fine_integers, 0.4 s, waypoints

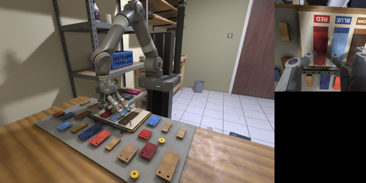R 542 -44 59, -4 0 -100, -1 100 0, 22, tips 0 -22 176, 30 117 164, 0 24 179, -30 120 161. Base. Camera 1014 457 408, -79 -51 -35, -53 85 -3
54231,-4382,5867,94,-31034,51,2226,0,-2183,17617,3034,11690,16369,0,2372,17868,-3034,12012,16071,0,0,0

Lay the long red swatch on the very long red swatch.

54216,-4370,5992,94,-31045,53,2301,0,-2483,17517,3034,12289,15769,0,2373,17769,-3034,12212,15871,20,0,1
